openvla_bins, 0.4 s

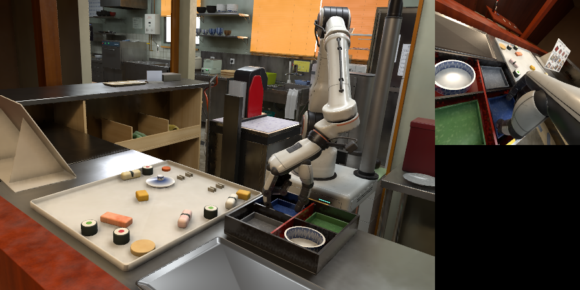R 186 170 1012, -5 96 28, -99 -2 -12, 37, tips 21 26 177, 21 107 178, 9 62 105, -14 57 94, -31 56 84. Base. Camera 1407, 5 -96 -28

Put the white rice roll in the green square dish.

123 97 123 128 133 130 50 128 135 128 128 121 128 128 128 128 128 128 128 128 128 128 128 128 128
